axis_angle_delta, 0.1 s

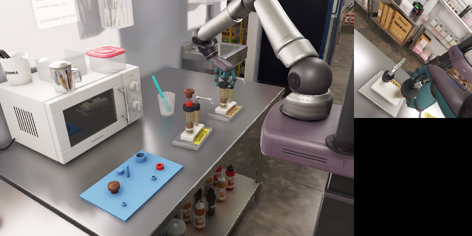R 443 -331 162, 0 0 -100, -100 -3 0, 42, tips 10 17 124, 25 74 125, 6 73 125, -10 43 56, -22 42 51. Base. Camera -24 889 660, 45 -76 -46, -87 -50 -3

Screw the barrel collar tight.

position: 0.1 -0.1 0.0; rotation: 0.01 0.03 -1.00 1.9; gripper: 2.7; thumb: 1.5 1.7 -0.3; index: -0.3 -1.2 -0.2; middle: 0.0 -1.0 -0.3; ring: 0.0 -0.1 0.0; little: 0.1 -0.1 0.0
base: 0.0 0.0 0.0
